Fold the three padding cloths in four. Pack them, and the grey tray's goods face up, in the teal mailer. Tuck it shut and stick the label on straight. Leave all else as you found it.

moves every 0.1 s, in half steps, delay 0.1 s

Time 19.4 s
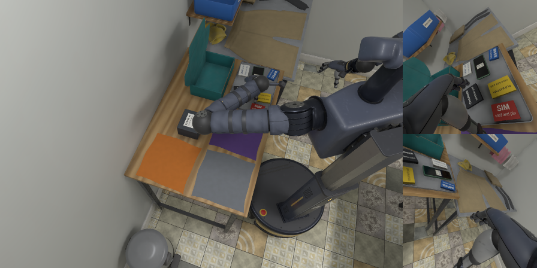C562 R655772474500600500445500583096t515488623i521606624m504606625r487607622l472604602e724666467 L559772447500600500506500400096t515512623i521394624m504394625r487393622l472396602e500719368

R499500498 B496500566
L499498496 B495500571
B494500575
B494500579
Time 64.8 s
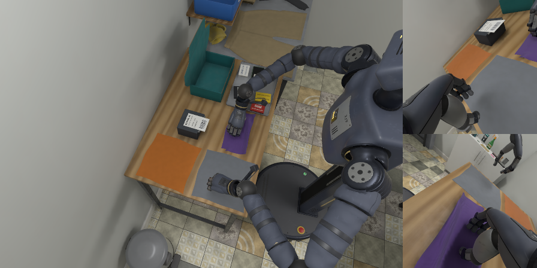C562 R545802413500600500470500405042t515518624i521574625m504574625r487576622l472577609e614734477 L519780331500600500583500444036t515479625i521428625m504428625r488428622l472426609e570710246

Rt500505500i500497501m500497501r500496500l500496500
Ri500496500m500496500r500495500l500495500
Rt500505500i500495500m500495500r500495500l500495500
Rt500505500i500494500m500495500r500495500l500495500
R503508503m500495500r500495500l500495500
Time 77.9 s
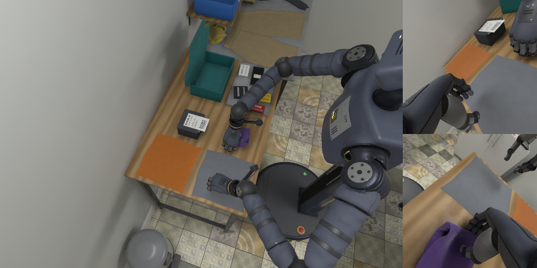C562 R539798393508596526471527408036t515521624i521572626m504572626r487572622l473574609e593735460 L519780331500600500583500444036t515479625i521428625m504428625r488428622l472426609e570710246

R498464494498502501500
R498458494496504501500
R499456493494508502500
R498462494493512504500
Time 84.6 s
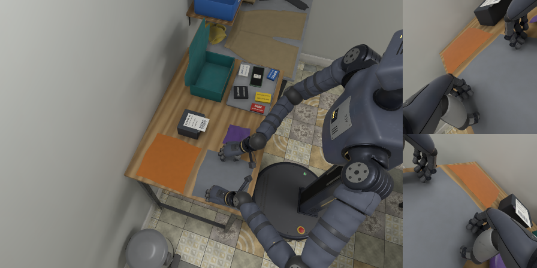C562 R532802371500600500400500509032t514523624i521571626m504569625r487569622l472572609e605755434 L517802325500600500587500451032t515478625i521431625m504430625r488432622l472429609e573719249

Rt501504500i500494500m500495500r500495500l500496500 Lt500495500i500504500m500505500r500506500l500505500
Rt501504500m500495500r500495500l500495500 L500506500t500495500i500504500r500506500l500505500
Rt501504500i500495500m500495500r500495500l500495500 Lt501494500i500505500m500505500r500506500l500505500
Rt501505500i500494500m500495500r500495500l500494500 L499508498t501493500i500505500m500505500r500506500l500506500
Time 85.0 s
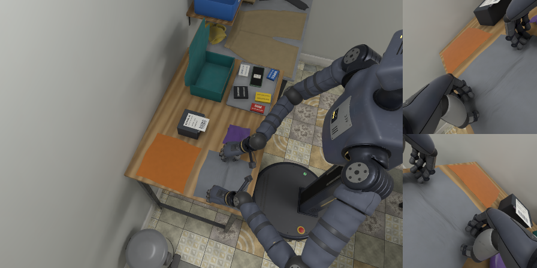C562 R532802371500600499400500509024t515526624i521566626m504564625r487564622l472567610e605755434 L517802325500600500587500451025t514475625i521435625m504435625r488438622l472435609e572719249

Rt500505500i500494500m500495500r500495500l500494500 Li500505500m500505500r500506500l500506500
Rt500505500i500494500m500495500r500494500l500494500 L499508498t501492499i500505500m500505500r500506500l500506500
Rt500505500i500494500m500495500r500494500l500494500 Lt501491499i500505500m500505500r500506499l500506500
Rt500505500i500493500m500495500r500494500l500494500 Li500505500m500505500r500506499l500506500
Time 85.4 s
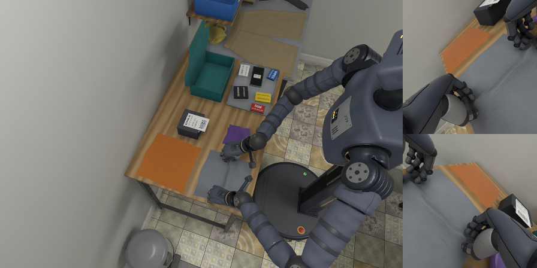C562 R532801371500600499400500509013t515530625i521559626m504558625r487557622l472560610e605755434 L517802325500600500587500451013t515469625i521441626m504442625r488446622l472442609e572719249

Rt500506500i500493500m500495500r500494500l500494500 Lt500494500i500506500m500505500r500506500l501506500
Rt500506500i500492499m500495500r500494500l500494500 Lt500494500i500506500m500505500l501506500
Rt500507500i500492498m500495500r500494500l501494500 Lt500494500i500506500m500505500r500503500l500505500
Rt500507499i500493498m500494499l501495499 Lt500492499i500507499m500505500
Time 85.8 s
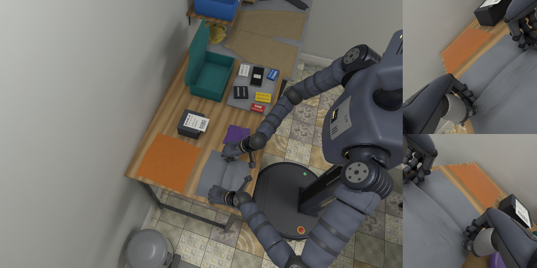C562 R532801371500600499400500509001t515535625i521551626m504552626r487549622l472552610e605755434 L517801325500600501587500451003t515465625i521446626m504448625r488452622l472450610e572719249

Rt500505499i500497499m500496499 Lt500491499i500505499m500505500
Rt502516495i499492497m500496498 Lt500491499i500502499m500504500
Rt503528489i498486494m501493496 L499508498t501488496i499508497m500502498
Rt505536483i497481491m501491495 Lt502475490i498515494m501506496
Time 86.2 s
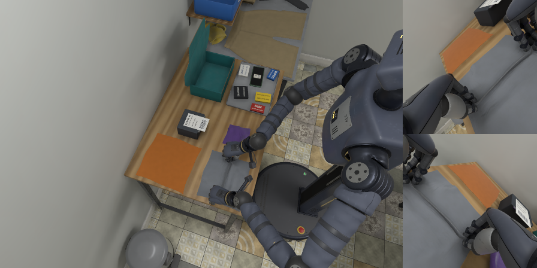C562 R532801371500600499400500509000t515538625i524550626m504550625r487547622l473549609e605755434 L517801325500600501587500451000t515463626i521448626m504451626r488453622l472451610e572719249

Rm501490495 Lt504464483i497520491m501509495
Ri493483492 Lt505462481i498520490
Ri496481491 Lm501508496
R501510504t505533483i496480490 Lm501507496
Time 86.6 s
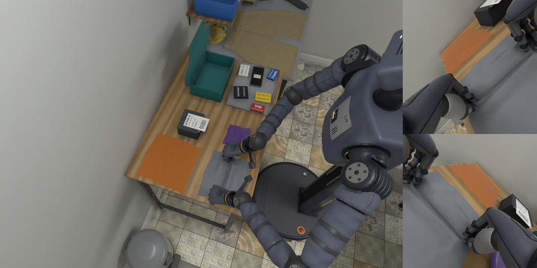C562 R532802371500600499400500509000t514540624i522550626m505550625r487547622l473549609e605755434 L517801326500600501587500451000t515461625i522449626m506453624r488453622l472451610e572719249

Lt504464482i497521490
L500508497
L500510497
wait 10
R501504504 L500502497
R500494506502502499500 L500494494
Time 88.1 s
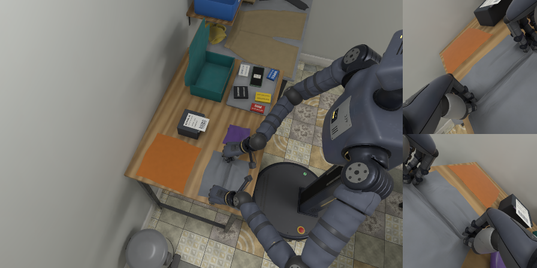C562 R532802371500600500400500509000t514540624i523550626m505550625r487547622l473549609e605755434 L517801326500600501587500451000t515461625i522448626m505453624r488453622l472451610e572719249

R500482506 L500482494
R502468506 L500468494498502501500
R504460505 L500458494
R504456505 L503454495
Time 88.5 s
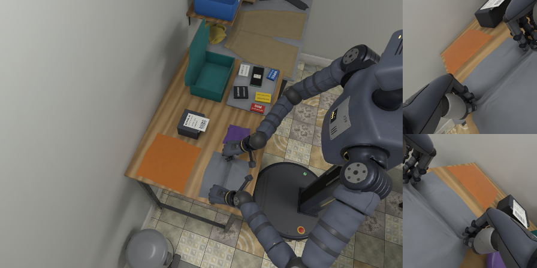C562 R532797371500600500401500510000t514540624i523550626m505550625r487547622l473549609e605755434 L517797325500600500587500450000t515461625i522448626m505453624r488453622l472451610e573716247

R507454502 L505452493
R510452502 L506452492
R513454500e490492503 L511454491
R516456500e488492502 L513454491
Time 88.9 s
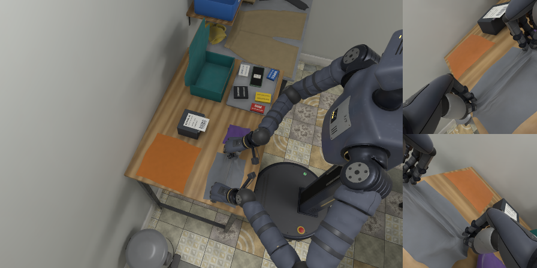C562 R533787371500600500401500510000t514540624i523550626m505550625r487547622l473549609e603754435 L519787325500600500587500450000t515461625i522448626m505453624r488453622l472451610e574711243

R517456499e492494499 L515454490
R519458497e492496496 L518458490
R523460496 L521460488
R527462495 L524462488
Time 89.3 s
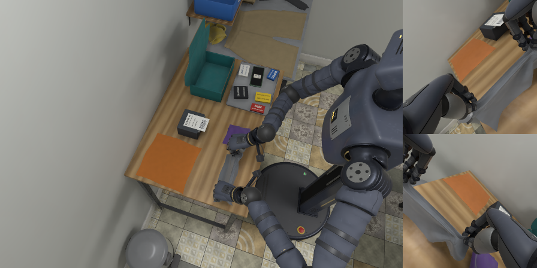C562 R538777370500600500401500510000t514540624i523550626m505550625r487547622l473549609e601753434 L523777323500600500587500450000t515461625i522448626m505453624r488453622l472451610e577706240

R527466495 L524464488
R526472496 L522470489
R521480498 L518478490
R514486498 L513486491
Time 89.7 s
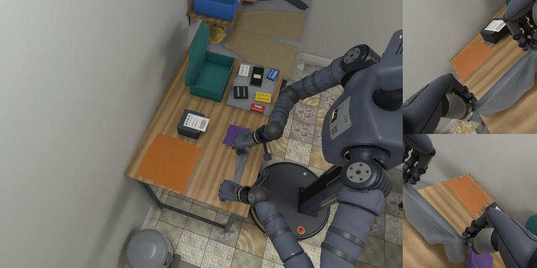C562 R543770368500600500401500510000t514540624i523550626m505550625r487547622l473549609e601753432 L528770322500600500587500450000t515461625i522448626m505453624r488453622l472451610e580701237

R508494501
hold
hold
hold
